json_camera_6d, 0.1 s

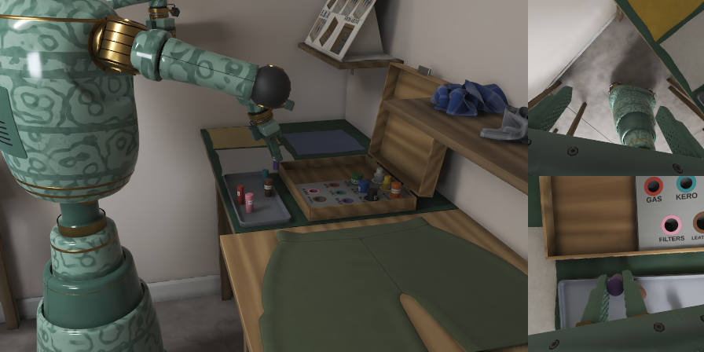R 36 -58 1501, 33 82 47, 36 35 -86, 18. L -347 -415 1783, 1 93 38, 72 26 -65, 110. Base. Camera 630, -1 -92 -38
{"right": {"position": [0.036, -0.058, 1.501], "rotation": [0.873, -0.453, 0.179, 0.361, 0.354, -0.863], "gripper": 0.018}, "left": {"position": [-0.347, -0.415, 1.783], "rotation": [0.697, -0.278, 0.660, 0.717, 0.257, -0.648], "gripper": 0.110}, "base": [0.000, 0.000, 0.000]}

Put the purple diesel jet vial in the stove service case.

{"right": {"position": [0.070, -0.047, 1.473], "rotation": [0.880, -0.446, 0.161, 0.340, 0.357, -0.870], "gripper": 0.017}, "left": {"position": [-0.347, -0.415, 1.782], "rotation": [0.698, -0.279, 0.660, 0.716, 0.258, -0.648], "gripper": 0.110}, "base": [0.000, 0.000, 0.000]}
